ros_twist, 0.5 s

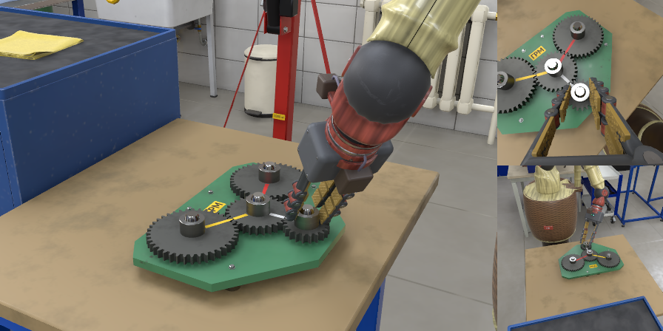R 380 252 77, 51 -28 -81, -48 -88 0, 33. Camera -48 838 480, 61 -66 -43, -73 -68 0

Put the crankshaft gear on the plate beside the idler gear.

twist: {linear: {x: 0.000, y: 0.000, z: -0.001}, angular: {x: 0.00, y: 0.00, z: 0.00}}
gripper: {position: 0.045}
